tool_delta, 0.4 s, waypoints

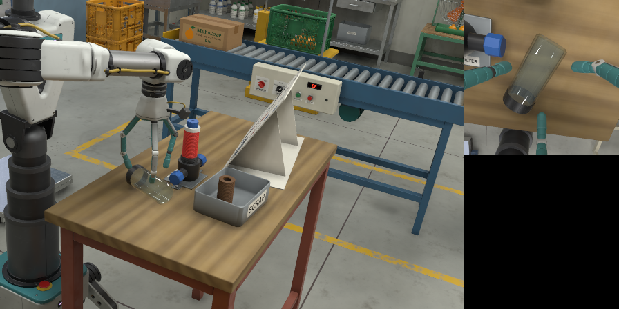R -139 624 1223, 0 100 0, -70 0 -71, 94, tips 0 -53 199, 46 26 199, -46 27 200. Camera 704, 5 41 91, 99 -12 0

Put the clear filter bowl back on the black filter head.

R501499553500500500501t500499500i500500500m500500500
